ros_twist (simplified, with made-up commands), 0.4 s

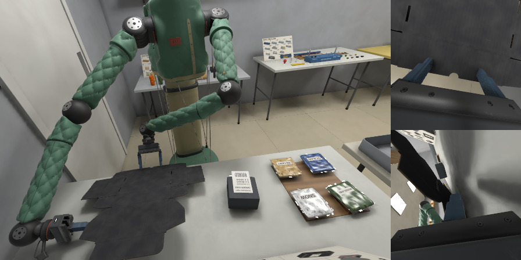R 803 -585 46, 8 96 -25, -4 -25 -97, 0. L 523 -343 6, 70 -12 -70, -17 -99 0, 99. Base. Camera 1260 -243 709, -80 19 -58, 28 96 -8

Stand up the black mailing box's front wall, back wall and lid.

right_twist: {linear: {x: 0.018, y: 0.114, z: -0.002}, angular: {x: 0.00, y: 0.00, z: 0.00}}
right_gripper: {position: 0.000}
left_twist: {linear: {x: 0.000, y: -0.001, z: -0.001}, angular: {x: 0.00, y: 0.00, z: 0.00}}
left_gripper: {position: 0.100}
cmd_vel: {linear: {x: 0.000, y: 0.000}, angular: {z: 0.002}}
